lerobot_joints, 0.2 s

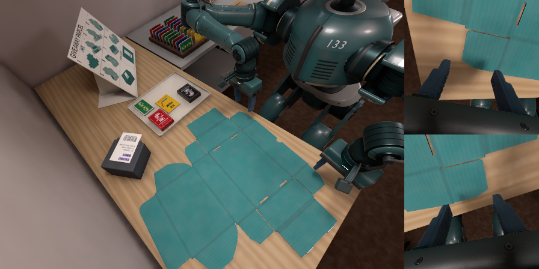R joints 103 34 -91 124 -78 84 -89, 330 -67 74, 1 8 -100, 0 -100 -8, 60. L joints 93 77 -82 129 100 -94 52, 334 286 66, 0 -8 -100, -1 -100 8, 60. Torso joints 247. Base. Camera 690 276 617, -24 -50 -83, -81 58 -12
{"right_j1.pos": 103.4, "right_j2.pos": 33.7, "right_j3.pos": -91.4, "right_j4.pos": 124.4, "right_j5.pos": -77.8, "right_j6.pos": 84.1, "right_j7.pos": -89.5, "right_grip.pos": 54, "left_j1.pos": 92.9, "left_j2.pos": 77.1, "left_j3.pos": -82.0, "left_j4.pos": 129.2, "left_j5.pos": 100.3, "left_j6.pos": -94.2, "left_j7.pos": 52.5, "left_grip.pos": 55, "t1.pos": 246.6, "forward.pos": 0.0, "left.pos": 0.0, "turn_left.pos": 0.0}

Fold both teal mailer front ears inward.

{"right_j1.pos": 101.6, "right_j2.pos": 33.9, "right_j3.pos": -92.6, "right_j4.pos": 123.4, "right_j5.pos": -80.0, "right_j6.pos": 83.3, "right_j7.pos": -91.3, "right_grip.pos": 54, "left_j1.pos": 91.4, "left_j2.pos": 76.2, "left_j3.pos": -82.8, "left_j4.pos": 128.5, "left_j5.pos": 98.6, "left_j6.pos": -92.8, "left_j7.pos": 52.4, "left_grip.pos": 55, "t1.pos": 246.4, "forward.pos": -0.3, "left.pos": 0.1, "turn_left.pos": 0.0}
